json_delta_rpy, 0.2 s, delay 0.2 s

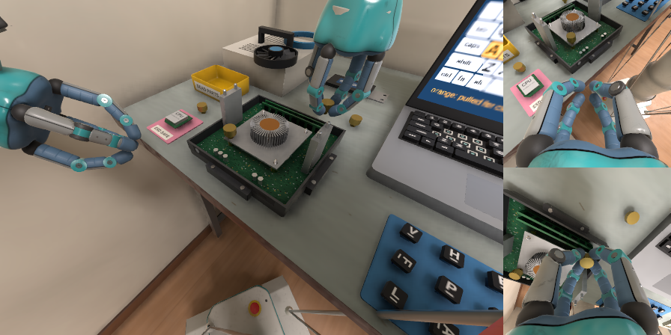R 338 -223 917, 1 0 -100, -97 -25 -1, 13, tips 0 -14 123, 13 0 123, 0 13 123, -13 0 123. L 367 58 906, -23 -79 -57, -79 -19 58, 14, tips 0 14 123, 13 0 123, 0 -14 123, -14 0 123. Base. Head -21 50. Camera 148 -28 1065, 60 -23 -77, -36 -93 0

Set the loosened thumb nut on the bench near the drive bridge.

{"right": {"position": {"x": 4.7, "y": -20.3, "z": -2.7}, "rotation": {"roll": 0.1, "pitch": 0.2, "yaw": -19.3}, "grip": 0.00}}
